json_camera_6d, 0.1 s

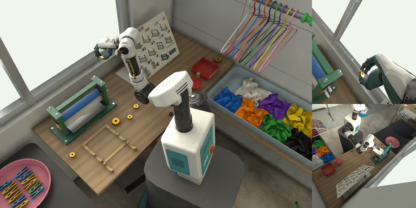R -278 -244 1429, -32 51 80, -90 -42 -9, 17, tips 15 33 123, 23 66 125, 5 63 125, -10 43 56, -22 42 50. Base. Camera 1255, 0 -62 -78
{"arm": {"position": [-0.278, -0.244, 1.429], "rotation": [-0.284, 0.751, -0.596, -0.904, -0.416, -0.094], "gripper": 0.017, "thumb": [0.015, 0.033, 0.123], "index": [0.023, 0.066, 0.125], "middle": [0.005, 0.063, 0.125], "ring": [-0.010, 0.043, 0.056], "little": [-0.022, 0.042, 0.050]}, "base": [0.000, 0.000, 0.000]}

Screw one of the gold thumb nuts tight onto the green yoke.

{"arm": {"position": [-0.278, -0.244, 1.430], "rotation": [-0.284, 0.751, -0.596, -0.904, -0.417, -0.094], "gripper": 0.002, "thumb": [0.017, 0.052, 0.116], "index": [0.022, 0.053, 0.121], "middle": [0.005, 0.053, 0.120], "ring": [-0.010, 0.043, 0.056], "little": [-0.022, 0.042, 0.050]}, "base": [0.002, 0.007, 0.126]}
